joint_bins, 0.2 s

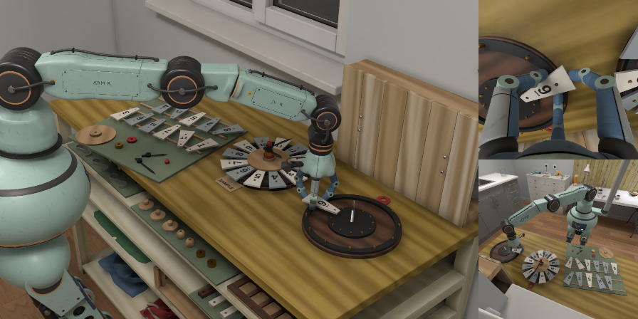R joints 36 83 24 4 72 -78, 564 -407 34, -3 4 -100, 75 66 1, 39, tips 0 -27 146, 23 13 146, -24 14 146. Torso joints 318. Base. Camera -423 -1383 974, 52 68 -51, 80 -61 0

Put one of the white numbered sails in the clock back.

128 128 128 128 128 128 43 128 126 129 130 129 129 125 129 129 128 128 128 128
